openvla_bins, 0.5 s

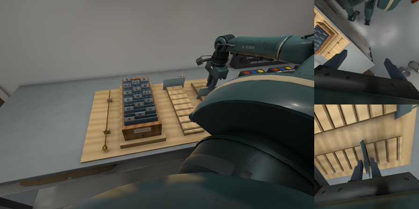R 269 -93 679, 0 71 70, -19 -69 70, 22. L -318 -5 -16, 0 72 70, -69 50 -52, 110. Base. Head -46 44. Camera 497, 0 -72 -70

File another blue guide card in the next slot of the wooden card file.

128 133 133 128 128 128 0 128 128 128 128 128 128 255 128 128 128 128 128
